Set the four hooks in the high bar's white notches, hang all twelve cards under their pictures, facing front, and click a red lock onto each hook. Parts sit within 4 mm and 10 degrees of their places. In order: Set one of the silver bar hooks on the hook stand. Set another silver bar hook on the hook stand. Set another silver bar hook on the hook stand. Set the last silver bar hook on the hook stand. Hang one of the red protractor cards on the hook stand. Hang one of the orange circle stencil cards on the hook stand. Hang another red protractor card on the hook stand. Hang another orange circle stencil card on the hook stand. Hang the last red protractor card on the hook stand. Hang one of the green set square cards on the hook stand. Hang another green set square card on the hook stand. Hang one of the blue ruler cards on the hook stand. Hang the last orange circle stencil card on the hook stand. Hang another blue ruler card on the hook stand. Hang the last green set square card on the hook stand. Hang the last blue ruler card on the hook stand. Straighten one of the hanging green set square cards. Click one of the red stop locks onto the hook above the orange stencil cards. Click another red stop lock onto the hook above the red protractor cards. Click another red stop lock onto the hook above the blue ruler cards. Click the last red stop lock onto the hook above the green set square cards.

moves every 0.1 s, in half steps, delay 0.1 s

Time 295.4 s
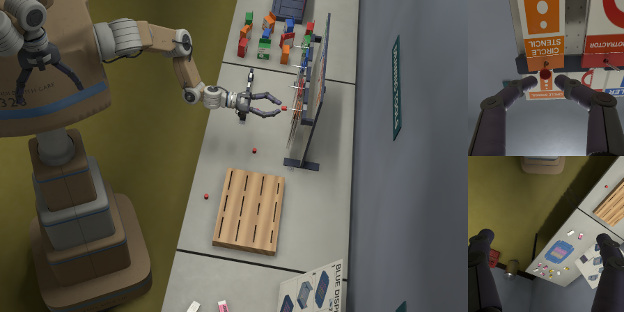C555 R401757475503600491593500536126t500426646i500574647e341719480 L561867565599498485515500599020t500518646i500482647e469824596

Lt500495500i500505500
Lt500496500i500505500
Lt500495500i500505500
Lt500495500i500505500
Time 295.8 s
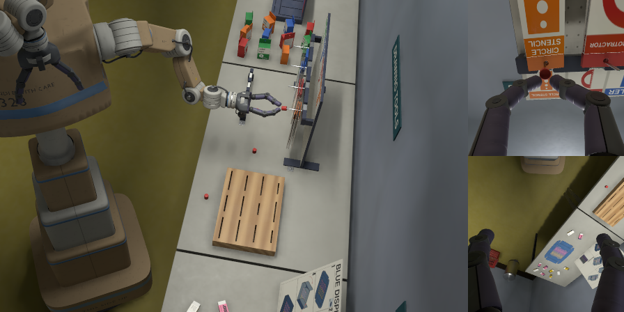C555 R401757475503600491593500536126t500426646i500574647e341719480 L561867565599498485515500599007t500512646i500488647e469824596

Lt500495500i500505500
Lt500495500i500505500
L500496500500502500500t500495498i500509496
L504496499t500488494i500520490
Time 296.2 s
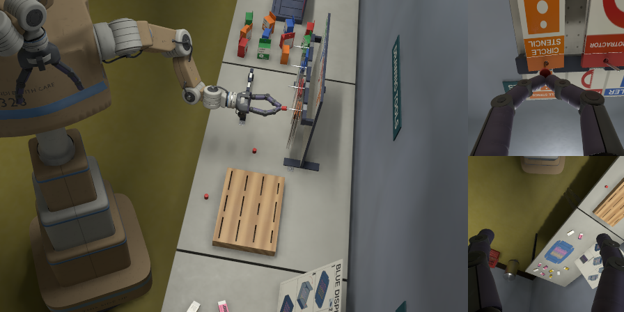C555 R401757475503600491593500536126t500426646i500574647e341719480 L561867565599498485515500599000t500507646i500492647e469824596

L510496499t500492496i500513494
L516496498t500497499i500506498
L518494498i500505498
L527494497t500494497i500509496
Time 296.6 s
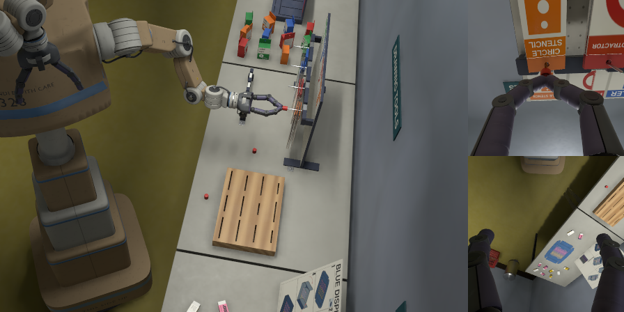C555 R401757475503600491593500536126t500426646i500574647e341719480 L562867565599498484516500599000t500506646i500495646e469825595

L529496498t500492496i500510496
L529496498t500491496i500512496
Li500513496
Lt500490496i500514495
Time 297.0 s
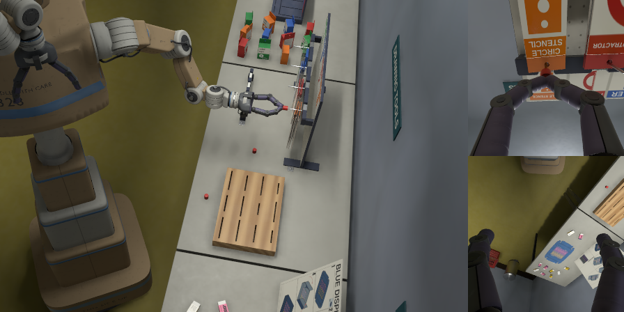C555 R399757476504600491593500536126t500426646i500574647e342719481 L563866565599498484516500599000t500506645i500494644e470825594

Lt500489495i500516494
L529496496t500488495i500517494
L527496495t500487494i500518493
L521496497i500519492
L512498500t500486493i500520491
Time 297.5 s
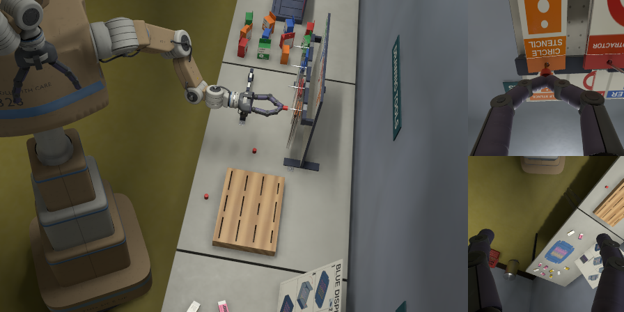C555 R399757476504600491593500536126t500426646i500574647e342720481 L563866565599498484516500599000t500506645i500495644e470825594

L502498500t500485493i500521491
L496496499i500521490
L496496501t500492496i500513494
Lt500504499i500498499
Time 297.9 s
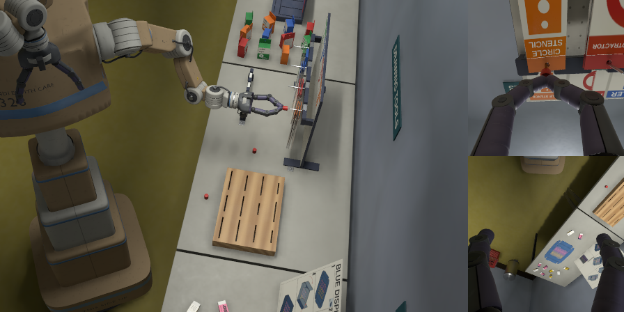C555 R401757476503600491593500536126t500426646i500574647e342719481 L563867565599498484516500599000t500506646i500495645e469824595

Lt500513500i500487501
Lt500513500i500486501
Lt500510501i500486502
hold
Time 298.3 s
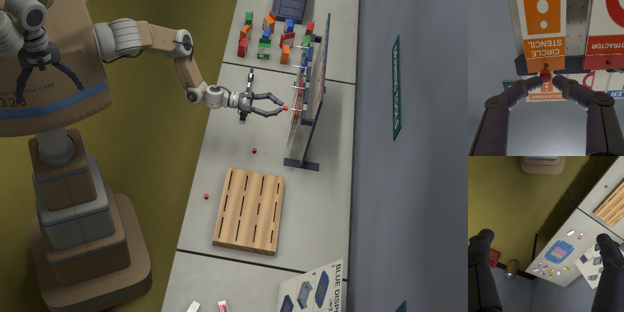C555 R401757476503600491593500536126t500426646i500574647e342719481 L563867565599498484516500599016t500518645i500486646e469824595

Li500497501
hold
L504496499
L512496498
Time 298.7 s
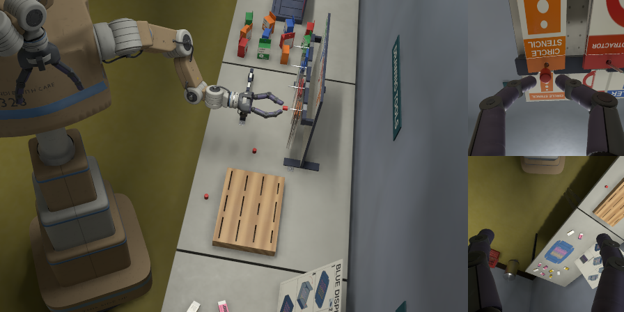C555 R401757475503600491593500536126t500426646i500574647e341719480 L563867565599498484516500599023t500520646i500480647e469824595

L516496498
L514496498
L508496499
hold
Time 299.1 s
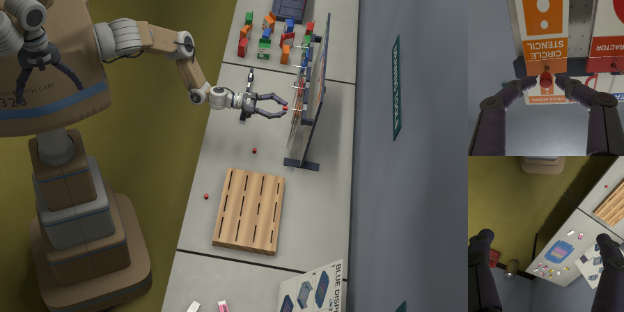C555 R401757475503600491593500536126t500426646i500574647e341719480 L567866564599498484516500599023t500520646i500480647e471825593

hold
Lt500495500i500506500
hold
Lt500495500
Lt500495500i500506500
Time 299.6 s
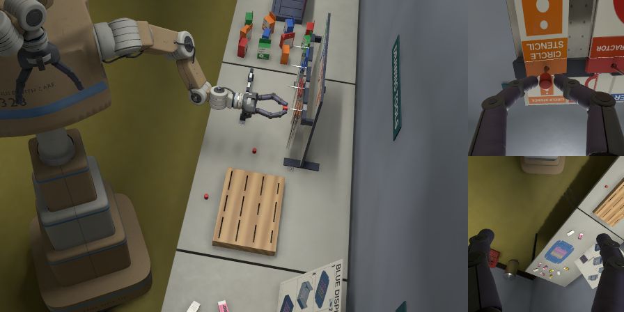C555 R401757475503600491593500536126t500426646i500574647e341719480 L567867565599498484516500599016t500517646i500484647e471825593

Lt500497500i500501499
Lt500493497i500513495
Lt500485493i500524488
Lt500479489i500532482
hold
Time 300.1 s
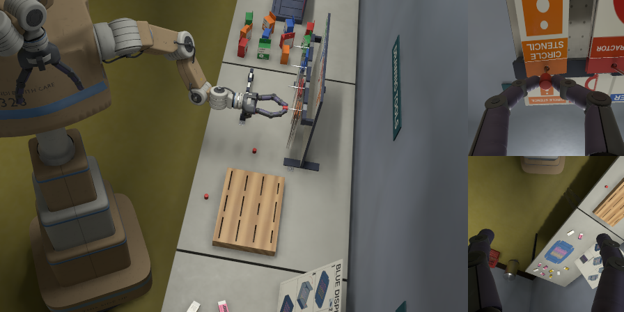C555 R401757475503600491593500536126t500426646i500574647e341719480 L567867564599498484516500599010t500513646i500487647e471825593

L494494501i500531483
L492496501
L490496503
hold
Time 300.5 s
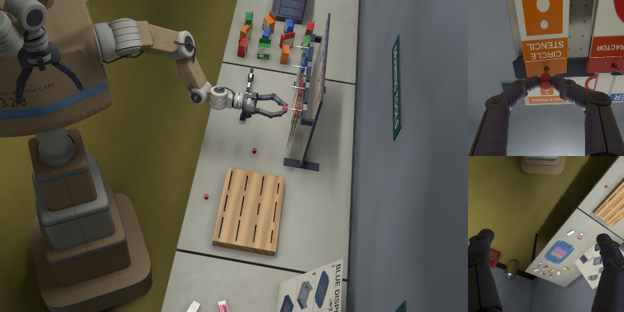C555 R401757475503600491593500536126t500426646i500574647e341719480 L567866564599498484516500599009t500513645i500487646e471825593

L490496503
hold
hold
hold
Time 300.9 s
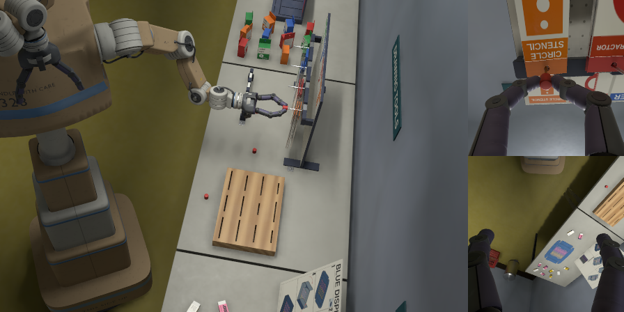C555 R401757475503600491593500536126t500426646i500574647e341719481 L566866564599498484516500599009t500513645i500487646e471825594

hold
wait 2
Lt500489495i500516493
Lt500501500i500501500
Lt500502500i500498500
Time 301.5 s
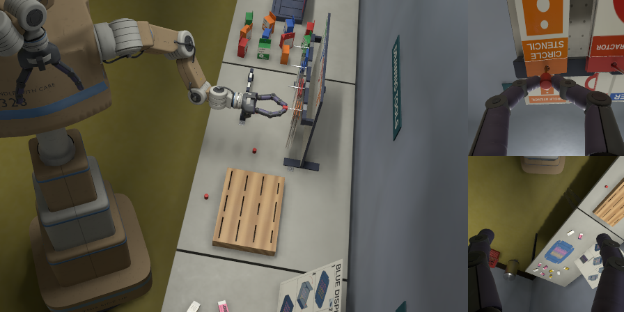C555 R401757475503600491593500536126t500426646i500574647e341719481 L566866564599498484516500599010t500514646i500487646e471824594

Lt500504500i500496500
Lt500508500i500491500
Lt500508500i500491500
Li500494500
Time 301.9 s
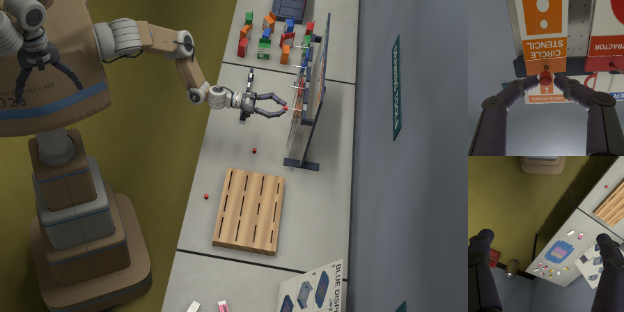C555 R401757476503600491593500536126t500426646i500574647e341719481 L565866565599498484516500599022t500520646i500481647e470825594

Lt500502500
hold
hold
L490496503
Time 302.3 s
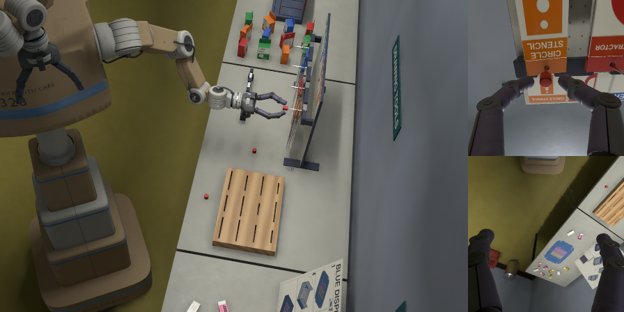C555 R401757475503600491593500536126t500426646i500574647e341719480 L566866565599498484516500599030t500524646i500477647e470825594

L475496505
L457500503500500502500
L440504498501500510500
L431510487503500521500
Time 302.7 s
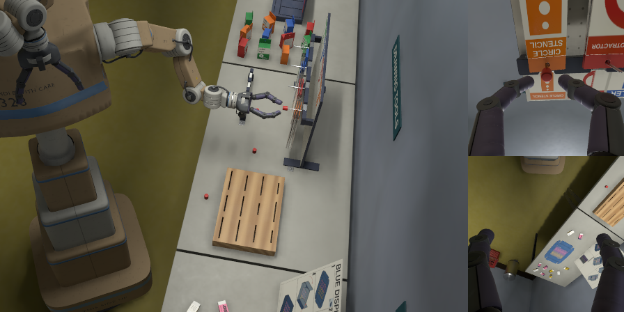C555 R401757475503600491593500536126t500426646i500574647e341719480 L560867565599499484516500599030t500524646i500477647e469824596

L429518475506500531500e506460529
L434526463505500537500e516462520
L441532456505500539500e519470511
L446536449507500541500
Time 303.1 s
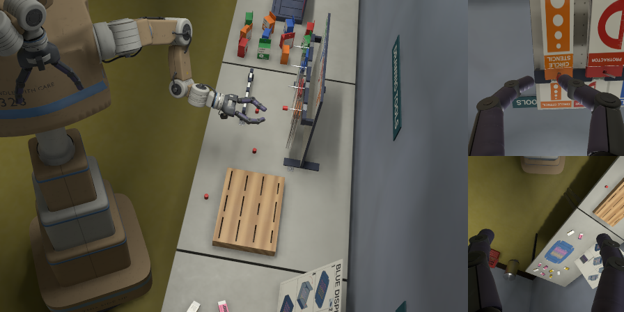C555 R401757476503600491593500536126t500426646i500574647e341719480 L546872559596522485515500599030t500524646i500477647e469817602

L449536445507502541500
L452536447507502539500
L453538445507500541500
L453538443507500541500
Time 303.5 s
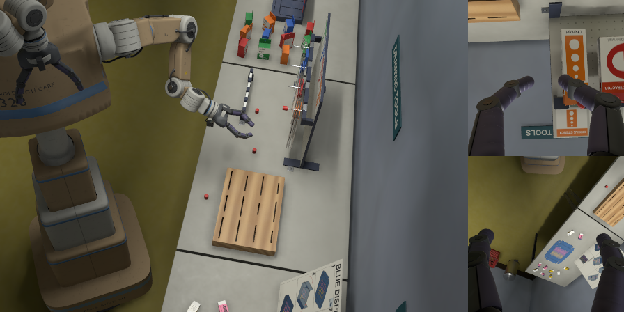C555 R401757475503600491593500536126t500426646i500574647e342719480 L536882548586549486516500599030t500524646i500477647e473813602

L453538443507500541500
L453536445505502541500
L452536449505500539500
L454534452507500539500e445570491
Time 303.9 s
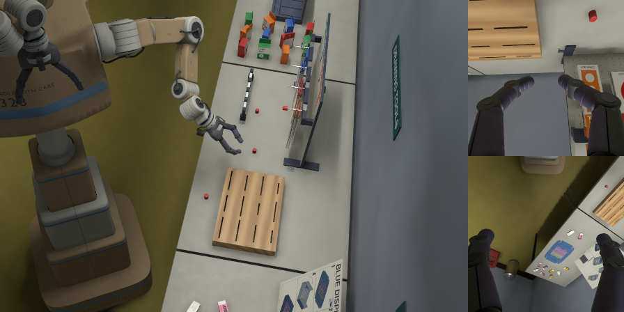C555 R401757475503600491593500536126t500426646i500574647e341719481 L527890537569572489516500599030t500524646i500477647e478812598

L456536452507500539500e414616467
L454540452507500541500
L452542449506500543500
L450544447506502543500
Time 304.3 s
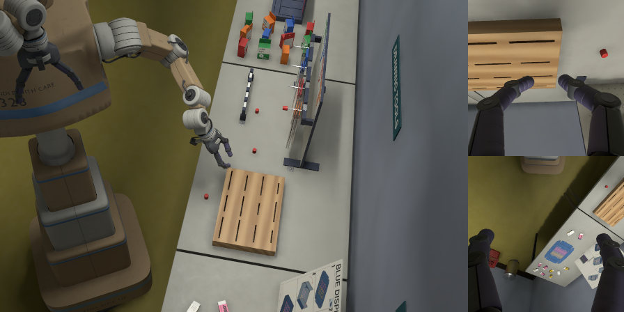C555 R401757476503600491593500536126t500426646i500574647e341719481 L519898527548587493515499599030t500524646i500477647e465830591

L449546443506502545500
L451544443506502543500e478548340
L451542441506500543500e485528351
L452538447507502539500e495508384
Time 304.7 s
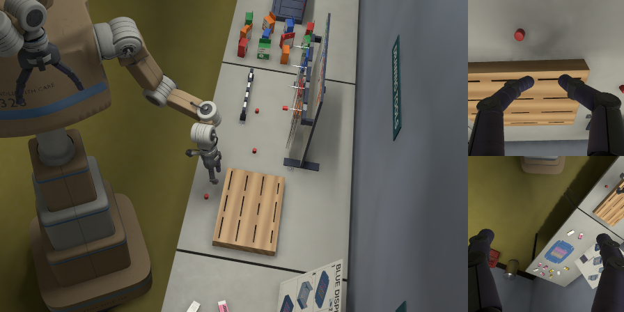C555 R401757475503600491593500536126t500426646i500574647e342719481 L509908515520598497515500599030t500524646i500477647e457847562

R494498503 L461530459506502531500e504498422
L473518474503500521500e508496457
L485506488e507496481
Le505498495
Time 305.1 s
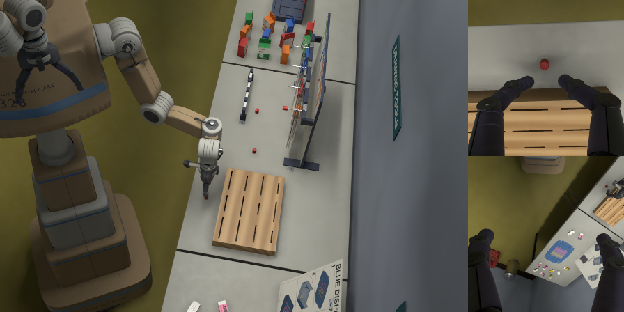C555 R401757475503600491593500536126t500426646i500574647e341719481 L502914507500600500516500599030t500524646i500477647e456848544

hold
hold
L498506502500500500500
L498516502
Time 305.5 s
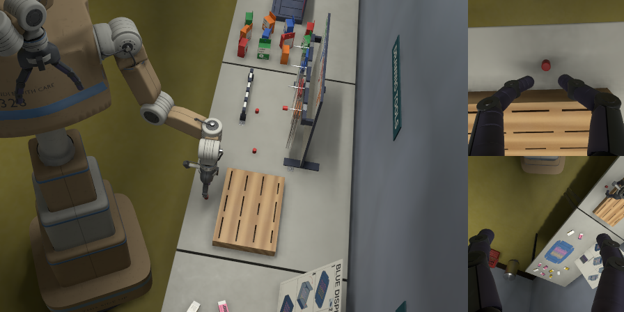C555 R401757475503600491593500536126t500426646i500574647e341719481 L502914507500600500515500599030t500524646i500477647e456848543

L498530502
L498540502
L496546503
L498540504
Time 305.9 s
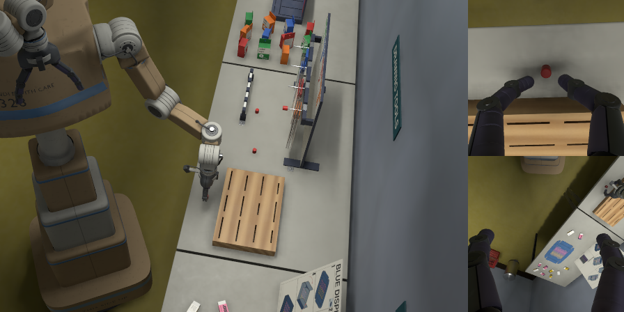C555 R401757475503600491593500536126t500426646i500574647e341719481 L502922507500600500516500599030t500524646i500477647e460847549

L498528502
L498516502
hold
hold
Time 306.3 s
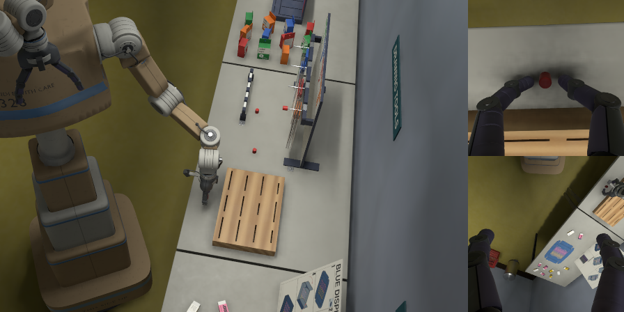C555 R401757475503600491593500536126t500426646i500574647e341719481 L502928508500600500515500599030t500524646i500477647e463846551

L498496502
hold
Lt500495500i500505500
hold
Lt500495500i500505500
Lt500495500i500505500
